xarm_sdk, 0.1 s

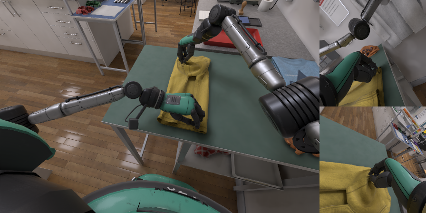R 638 48 947, -1 -4 -100, 45 89 -4, 0, tips 17 50 120, 23 59 125, 4 55 124, -13 53 122, -28 55 109. L 331 -30 934, 2 -56 -83, -4 83 -56, 0, tips 16 -46 121, 25 -54 126, 3 -52 124, -13 -49 122, -28 -50 110. Base. Head 15 50. Camera 113 20 1317, 55 17 -82, 26 -97 -2
right.set_servo_cartesian([637.5, 48.4, 947.3, -177.7, 0.4, 153.1])
right.set_gripper_position(0)
right.move_thumb(16.8, 49.6, 120.3)
right.move_index(22.9, 58.6, 125.4)
right.move_middle(4.5, 55.3, 123.7)
right.move_ring(-12.5, 52.6, 121.6)
right.move_little(-27.5, 54.6, 109.4)
left.set_servo_cartesian([331.3, -30.5, 933.8, -146.0, -0.4, -177.5])
left.set_gripper_position(0)
left.move_thumb(16.3, -46.1, 121.1)
left.move_index(24.6, -54.2, 125.9)
left.move_middle(3.4, -52.4, 123.6)
left.move_ring(-12.5, -48.8, 122.0)
left.move_little(-27.9, -50.3, 109.6)
base.move(0.0, 0.0, 0.0)
head.move(15.1, 49.9)

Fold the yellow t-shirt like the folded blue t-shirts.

right.set_servo_cartesian([637.0, 51.4, 944.9, -177.7, 0.4, 153.1])
right.move_thumb(18.7, 66.1, 111.2)
right.move_index(20.3, 41.9, 118.2)
right.move_middle(4.7, 50.1, 121.5)
right.move_ring(-12.5, 52.5, 121.6)
right.move_little(-27.4, 54.5, 109.4)
left.set_servo_cartesian([331.0, -28.5, 932.5, -146.0, -0.4, -177.5])
left.move_thumb(18.8, -66.6, 110.4)
left.move_index(19.9, -37.3, 118.4)
left.move_middle(4.3, -47.3, 121.0)
left.move_ring(-12.5, -49.1, 121.9)
left.move_little(-27.9, -50.7, 109.6)
base.move(0.1, -0.1, 0.0)
